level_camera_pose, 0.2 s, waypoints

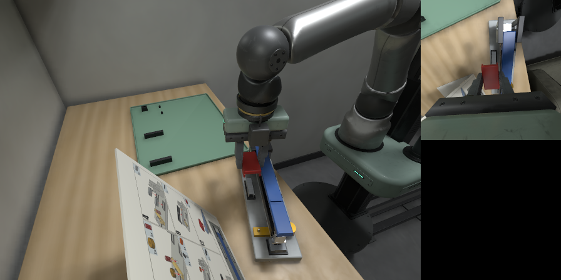R 75 335 349, 0 100 0, 100 0 7, 35. Camera 469, -2 62 78, 100 2 0
R519584337500600500600500507035

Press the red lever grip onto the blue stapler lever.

R524584324500600499600500503027
